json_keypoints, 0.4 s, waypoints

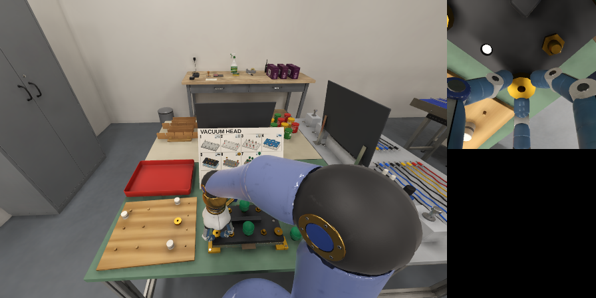R 346 153 70, 1 0 -100, -98 -20 -1, 23, tips 0 -19 146, 16 10 146, -17 10 146. Base. Head -3 36. Camera 28 147 664, 81 -4 -58, -5 -100 0
{"arm": {"points": [345.4, 153.5, 190.1, 367.4, 157.7, 70.3, 325.4, 149.0, 70.0], "thumb": [0.0, -19.1, 145.8], "index": [16.2, 9.9, 145.9], "middle": [-17.5, 10.4, 146.1]}, "base": [0.0, 0.0, 0.000], "head": [-0.050, 0.624]}

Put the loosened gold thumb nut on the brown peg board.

{"arm": {"points": [345.6, 155.5, 204.8, 360.8, 158.4, 84.9, 332.3, 152.5, 84.7], "thumb": [0.0, -8.5, 140.8], "index": [1.8, 1.9, 138.2], "middle": [-2.5, 1.1, 138.0]}, "base": [0.3, 0.1, 0.000]}
